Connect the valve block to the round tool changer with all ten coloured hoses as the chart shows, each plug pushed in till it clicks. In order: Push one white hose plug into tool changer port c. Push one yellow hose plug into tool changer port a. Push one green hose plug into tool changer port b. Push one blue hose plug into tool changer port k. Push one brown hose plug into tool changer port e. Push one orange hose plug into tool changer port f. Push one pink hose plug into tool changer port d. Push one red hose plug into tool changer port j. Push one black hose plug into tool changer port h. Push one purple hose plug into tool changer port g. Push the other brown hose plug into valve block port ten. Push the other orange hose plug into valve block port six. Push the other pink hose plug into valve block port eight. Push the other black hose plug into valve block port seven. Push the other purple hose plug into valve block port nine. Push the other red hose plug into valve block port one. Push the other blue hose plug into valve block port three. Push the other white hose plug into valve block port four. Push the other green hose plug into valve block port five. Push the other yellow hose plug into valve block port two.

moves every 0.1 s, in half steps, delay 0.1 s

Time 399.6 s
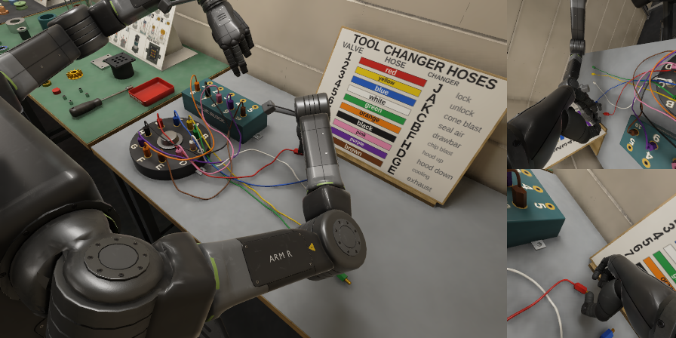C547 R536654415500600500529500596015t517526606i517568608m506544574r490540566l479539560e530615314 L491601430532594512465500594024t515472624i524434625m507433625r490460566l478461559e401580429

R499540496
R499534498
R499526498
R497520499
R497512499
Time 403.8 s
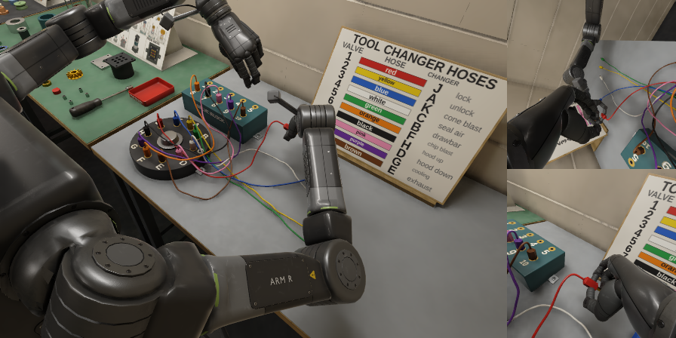C547 R524641418463586534548487587003t518534605i518559608m506545563r490542556l478542551e529624304 L496602419529594518447500584025t515473624i524433625m507432625r490460566l478461559e400580430

R475476501523514532500
R473476502523512532500t500507497r500501499
R472476500523514532500
R472478500523514530500
R475478501523514530500
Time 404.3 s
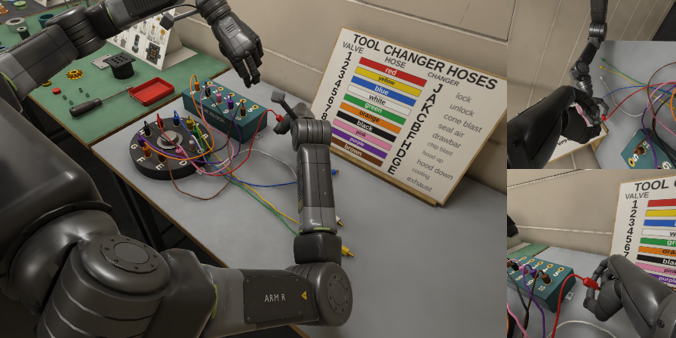C547 R518636419449568552560485578003t517534606i518559608m506545563r490543556l478542551e524633299 L497602419529594518447500585025t515473624i524433625m507432625r490460566l478461559e400580430

R473476502523514530500
R473476502523514530500
R471478503523512530500
R471480503523512530500
R470478501523514532500
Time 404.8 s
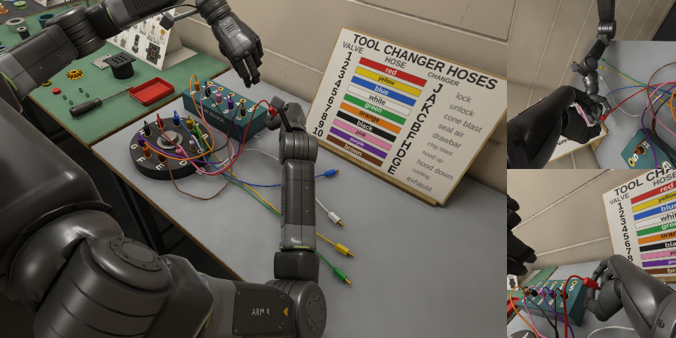C547 R511629421442542569572488568003t517534606i518559608m506545563r490543556l478542551e513643297 L496602419529594518447500585025t515473624i524433625m507432625r490460566l478461559e400580430

R470478501523514532500
R471478503523514530500
R471478503523514530500e435530504
R473480502521512526500e447524502
R477482501518510523500e450520505
